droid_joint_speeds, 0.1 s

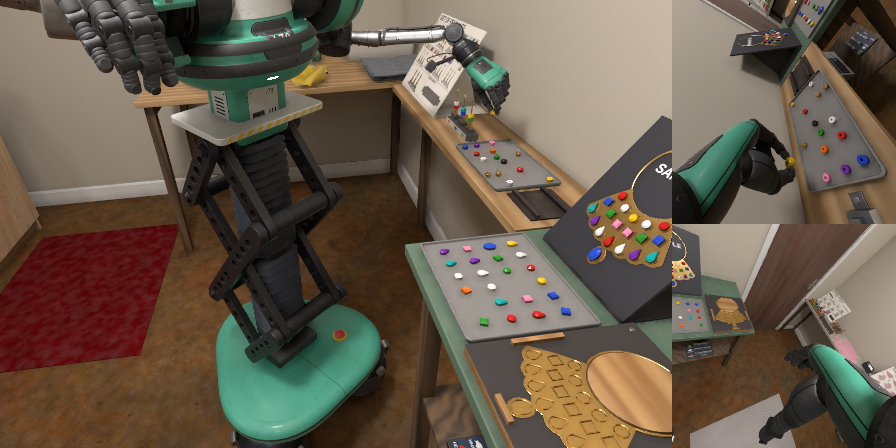R joints 63 114 -31 127 105 -73 24, 342 -377 1240, 0 0 -100, 100 0 0, 96, tips 15 -12 123, 21 106 124, 4 106 125, -13 107 122, -28 104 102. L joints -49 34 56 112 78 -52 -66, 274 582 921, 22 37 -90, -90 43 -4, 4, tips 15 -34 124, 16 -61 125, 7 -44 70, -10 -41 62, -21 -40 56. Torso joints 330. Base. Camera 780 -553 1334, -59 59 -55, 73 69 -4

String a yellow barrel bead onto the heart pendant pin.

[0.00, 0.02, -0.06, 0.03, -0.02, 0.05, 0.00, 0.00, 0.000, 0.000, 0.000, 0.000, 0.000, 0.000, 0.000, 0.000, 0.000, 0.000, 0.000, 0.000, 0.000, 0.000, 0.000, 0.25, -0.37, 0.51, -0.22, 0.23, -0.66, -0.65, 1.00, 0.000, 0.000, 0.000, 0.000, 0.000, 0.000, 0.000, 0.000, 0.000, 0.000, 0.000, 0.000, 0.000, 0.000, 0.000, 0.016, 0.000, 0.000, 0.00]
